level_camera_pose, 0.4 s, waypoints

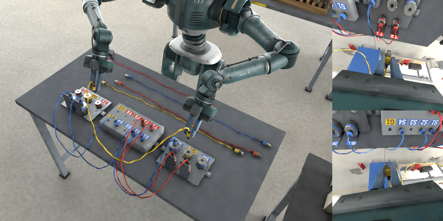R -275 813 857, -19 83 -52, 94 1 -34, 16. L 111 815 626, -32 83 -45, 81 -1 -59, 16. Base. Camera 1069, 2 74 67, 100 -3 0
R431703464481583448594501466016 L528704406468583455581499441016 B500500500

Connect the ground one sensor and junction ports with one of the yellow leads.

R440734462475577441593501462000 L532733419465577446583499444000
